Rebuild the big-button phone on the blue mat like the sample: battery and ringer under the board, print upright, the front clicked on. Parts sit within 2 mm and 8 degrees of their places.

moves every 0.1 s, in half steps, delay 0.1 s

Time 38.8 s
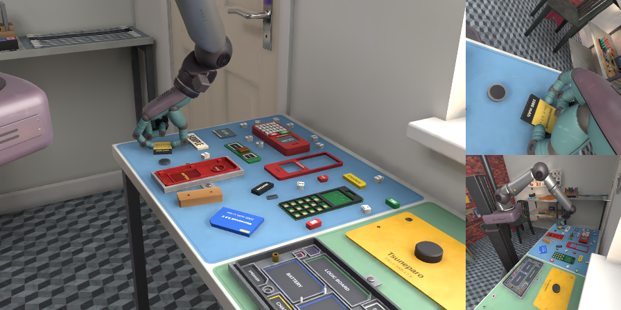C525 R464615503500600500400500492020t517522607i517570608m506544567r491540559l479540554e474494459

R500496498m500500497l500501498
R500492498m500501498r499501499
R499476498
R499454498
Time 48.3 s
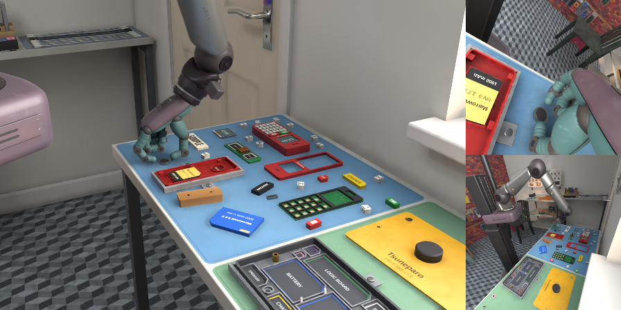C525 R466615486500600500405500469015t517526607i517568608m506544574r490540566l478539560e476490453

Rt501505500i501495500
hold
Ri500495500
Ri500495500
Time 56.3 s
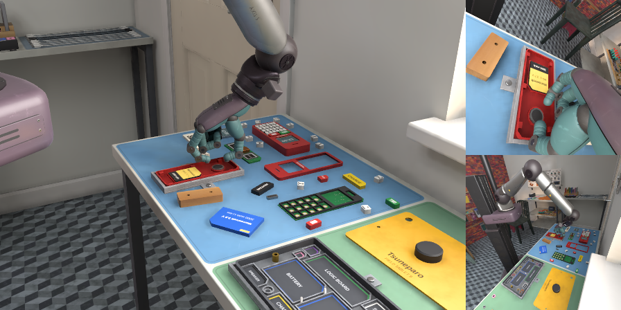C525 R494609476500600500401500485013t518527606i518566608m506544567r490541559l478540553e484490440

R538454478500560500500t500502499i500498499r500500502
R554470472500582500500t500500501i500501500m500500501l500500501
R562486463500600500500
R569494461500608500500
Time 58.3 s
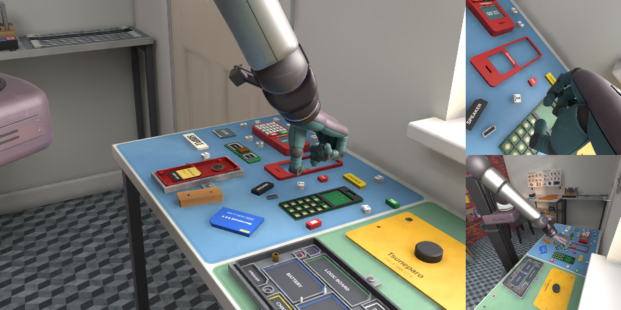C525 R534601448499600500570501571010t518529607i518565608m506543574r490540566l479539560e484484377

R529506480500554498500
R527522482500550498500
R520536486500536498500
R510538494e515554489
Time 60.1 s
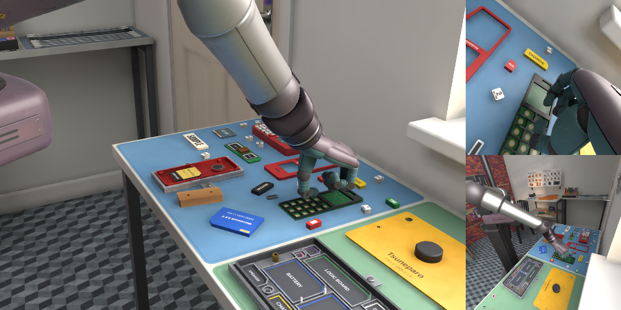C525 R540612444500600500591500542010t518529607i518565608m506543574r490540566l479539560e488505366

R498514500
R498510500
hold
hold
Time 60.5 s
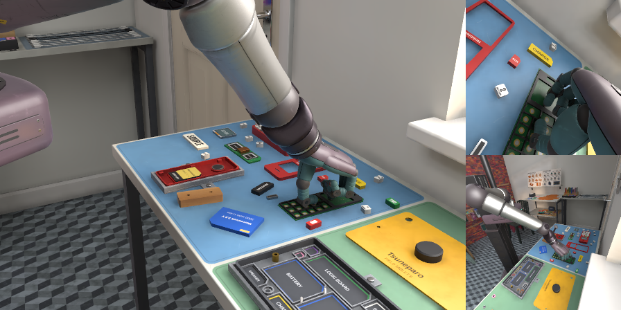C525 R540615444500600500591500542010t518529607i518565608m506543574r490540566l479539560e489508366

Rt500505499i500495500
Rt500505500
Ri501495500
Rt500501499i500498499
Rt500504497i501495497m500500498r500500498l500501498
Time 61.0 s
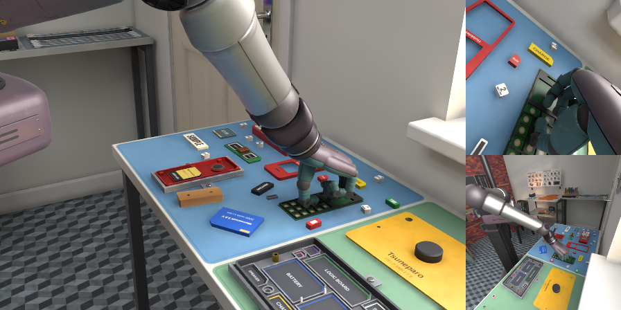C525 R540615444500600500591500542007t518531607i518563609m506543574r490540566l479539560e489508366

Rt500507496i501493495m500500497r500500497l501500497
Rt501507497m500500497r500500497l501500497
Rt501508497i502491496m500500497r500500497l501501497
Rm500500497r500500497l501500498
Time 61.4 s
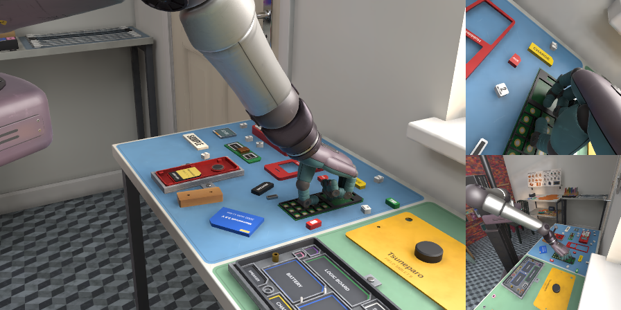C525 R540615444500600500591500542007t518531606i518563608m506544571r490540563l479539557e489508366

Rm500500497r500500497l500500498
Rm500500497r500500497l500500498
hold
Rm500500497r500501498l500501498
R498496500
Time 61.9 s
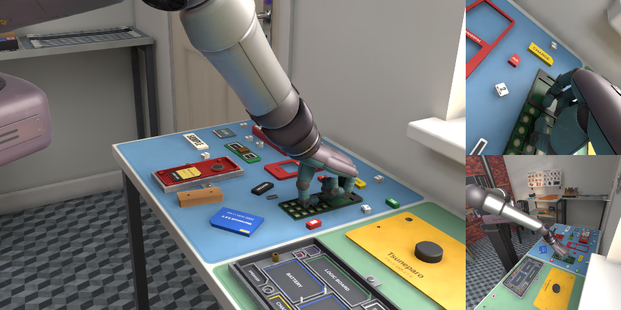C525 R540615444500600500591500542007t518531606i518563608m506544567r490540559l479540553e489508366

R498492500
R498476501i501492496m500501498r500501499l500501499e495486497
R496454501
R489434504
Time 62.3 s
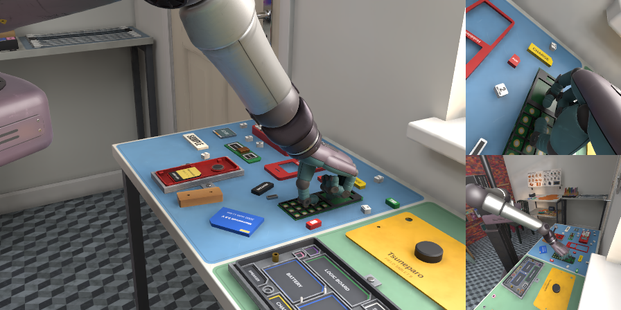C525 R540614444500600500591500542007t518531607i518562608m506544564r490541557l478541552e489507366

R475420511r499501499e481432502
R454424522e481438504
R432438535e486456505
R413460545e496476509
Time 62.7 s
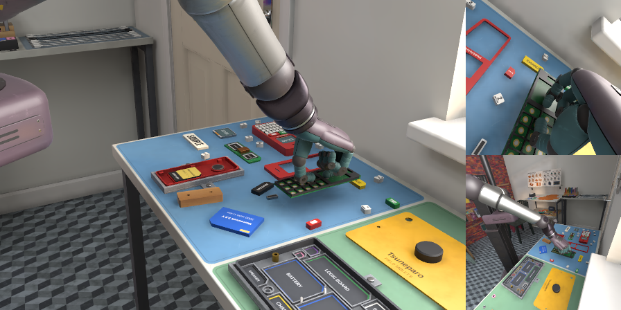C525 R537603446500600500591500542008t518531607i518562608m506545563r490542556l478542551e486498366

R401478553e507494516
R393490555e513508522
R389496554e518516527
R385498553500498500500e521518534
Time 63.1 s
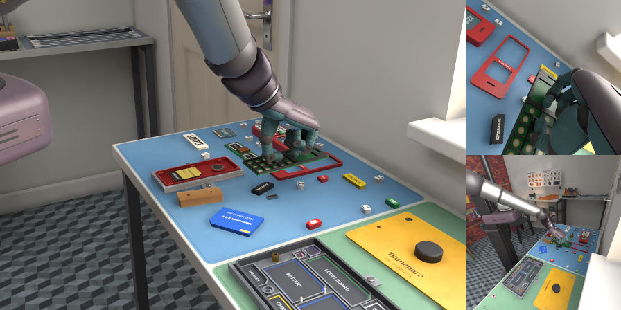C525 R523598453500600500591500542008t518531607i518562608m506545563r490542556l478542551e486495368

R381498552e525522543
R379500552e528524554
R378500547e529526562
R386508541e530532566
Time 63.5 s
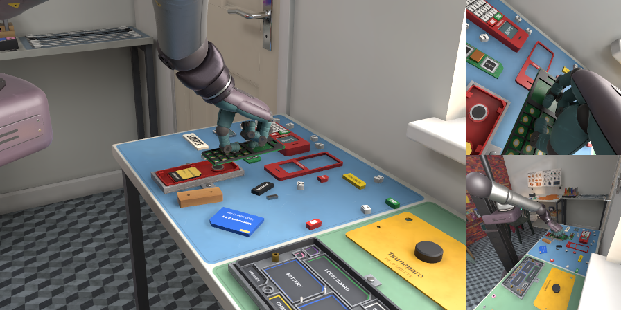C525 R504598462500600500591500542008t518531607i518562608m506545563r490542556l478542551e490499374

R398518534e530542566
R422534525e527552560
R449548515e522556546
R474548506e516548530
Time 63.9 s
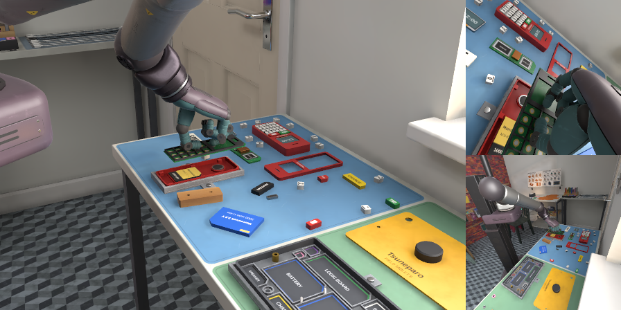C525 R488601469500600500591500542008t518531607i518562608m506545563r490542556l478542551e495505384

R489538502e509536516
R496522499
hold
hold
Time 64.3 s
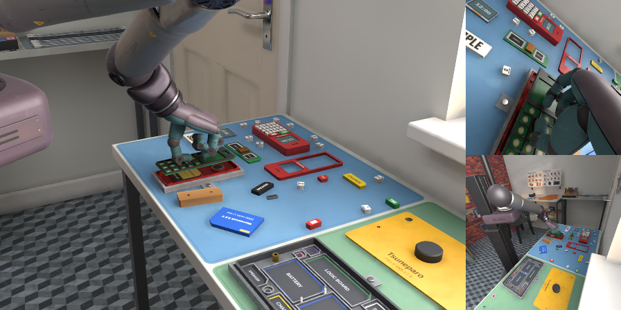C525 R484607470500600500591500542008t518531607i518562608m506545563r490542556l478542551e497511388

hold
R500502498
R500502498500498500500
R500506498
R498508500
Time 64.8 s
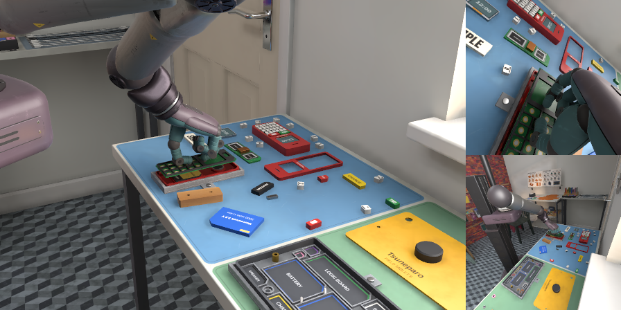C525 R485608470500600500590500543008t518531607i518562608m506545563r490542556l478542551e497512388

R498510500
R498512500
R498512500
R498512500
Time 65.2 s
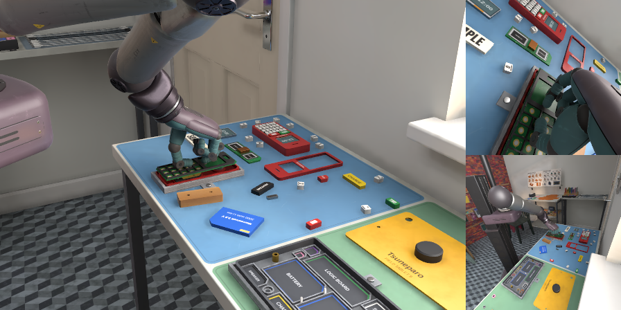C525 R485610470500600500590500543008t518531607i518562608m506545563r490542556l478542551e497513388

R498508500
R499506498
hold
hold
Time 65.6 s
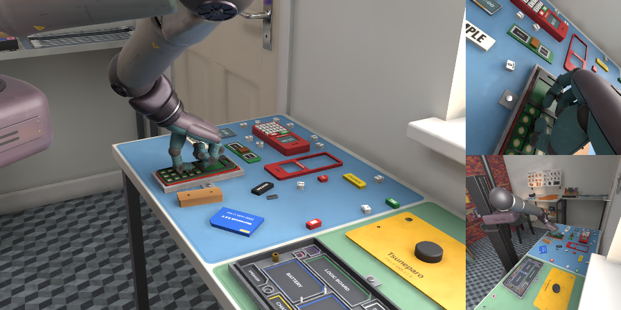C525 R485612470500600500590500543008t518531607i518562608m506545563r490542556l478542551e497514389

hold
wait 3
Rt500505498i500495498
Rt500501500i500499500
Rt500498500i500502500
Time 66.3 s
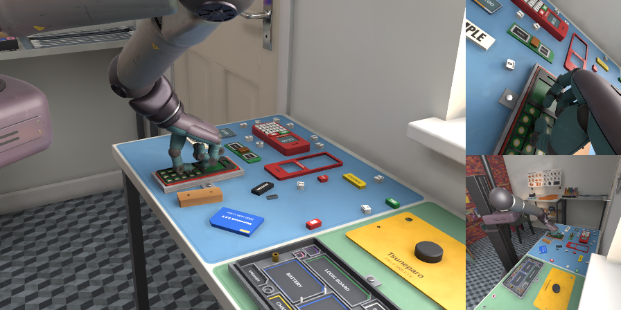C525 R485612470500600500590500543008t518531607i518562608m506545563r490542556l478542551e497514389

Rt500497500i500503500
Rt500498500m500500501r500500501l500500501
Rm500499502r500499502
R498496500
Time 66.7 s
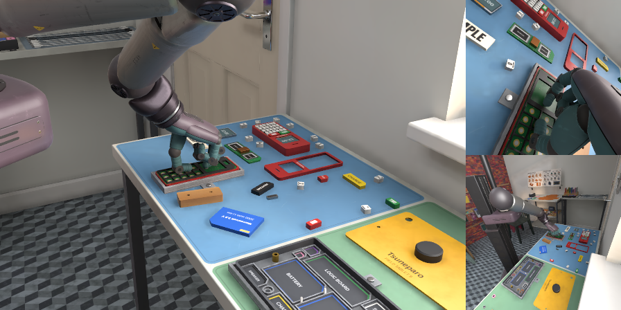C525 R485612470500600500590500543011t518529607i518565608m506545563r490542557l478542552e497514389

R498492500m500500501l500499501
R500478500m500500501
R500460500m500500505r500499504l500500502e494472490
R510444494t500499500i500501500m500500506l501500502e489452479
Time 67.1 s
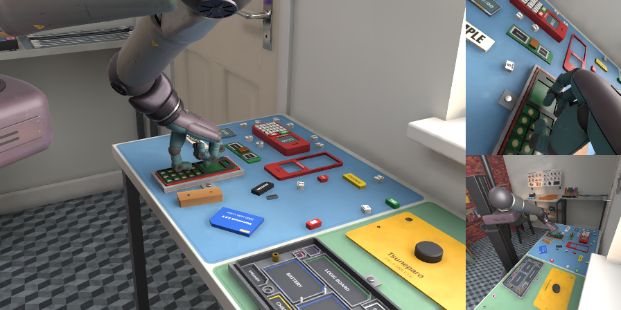C525 R485610470500600500590500543011t518528607i518565608m506544565r490541558l478541553e497513389

R528440486500502500500i500501499m500500506r500500504l501498503e482446463
R559450469500506500500m500500504r500501503l501498503e474442445
R591468452500510500500m500500503r500500502l501499504e468450427
R616482435500512500500r500500502l500500502e462458415
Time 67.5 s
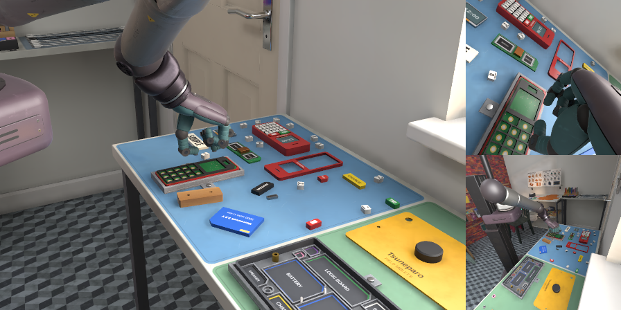C525 R490602467500600500591500542012t518528607i518566608m506544573r490541564l479539557e495505384

R629492421500514500500r500500502l500500502e460464417
R626500418500514500500r500500502e464474426
R609508427500512498500e472486442
R581518443500510498500e484504461
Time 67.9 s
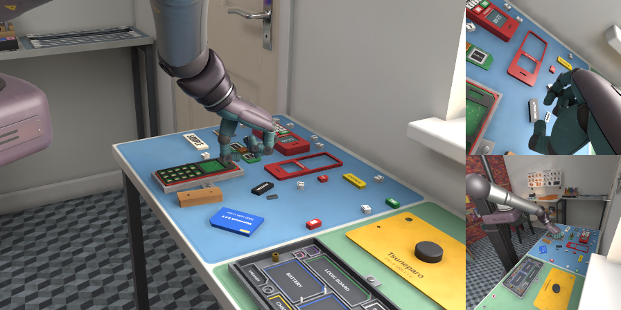C525 R510601455499600500594501535013t518528607i518566608m506544574r490541566l478539559e489499371

R549534464e497524477
R525538481e505534489
R510534492
R503522497
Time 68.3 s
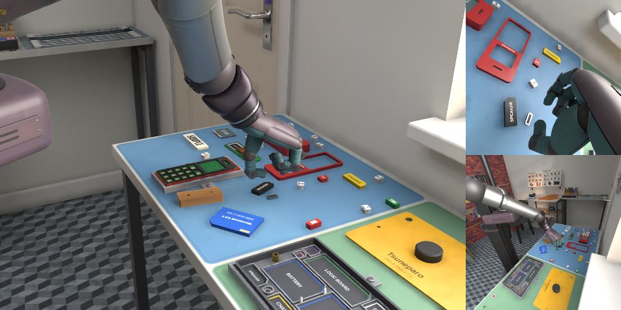C525 R519606449500600500595500532013t518528607i518566608m506544574r490541566l478539560e487501366

hold
R498504501
hold
hold
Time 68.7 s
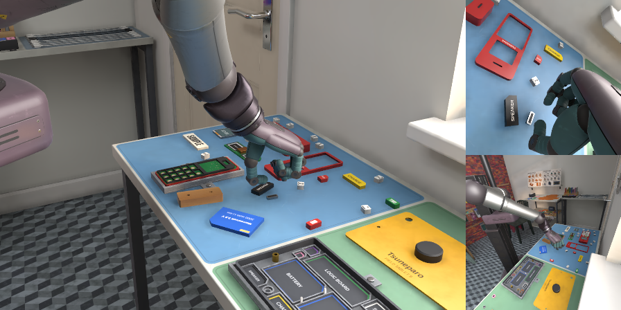C525 R519608449500600500595500532013t518528607i518566608m506544574r490541566l478539560e488504366

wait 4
R496498501
hold
hold
R498498500
hold
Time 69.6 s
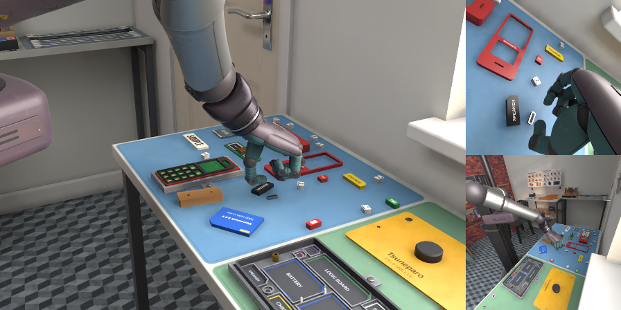C525 R519608449500600500595500532013t518528607i518566608m506544574r490541566l478539560e488504366

hold
R498510500
R498520500
R498530500
R498532500
R498528500
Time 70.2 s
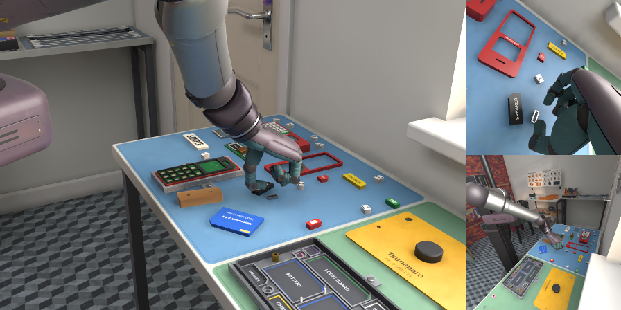C525 R519611449500600500595500532013t518528607i518566608m506544574r490541566l478539560e489506367

R498522500
R499514498e502518499
R499508498e501514496
R498504500
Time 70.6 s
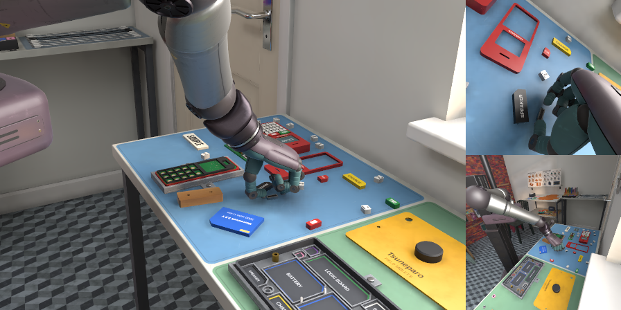C525 R519615449500600500595500532013t518528607i518566608m506544574r490541566l478539560e490509367

hold
hold
Rt499505499i500495500
hold
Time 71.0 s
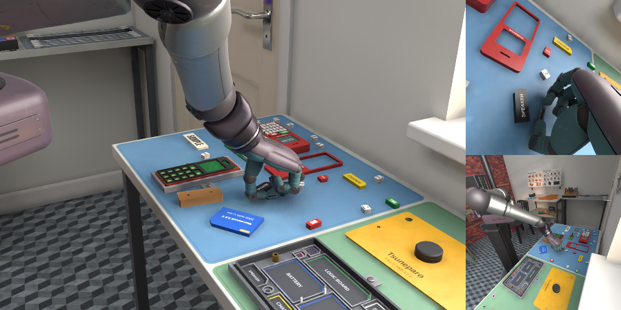C525 R519615449500600500595500532012t518528607i518566608m506544574r490541566l478539560e490511367

Rt500504500i500495500
Ri500495500
Rt500498499i500499499
Rt500501498i500497498m500500498r500500498l501501498
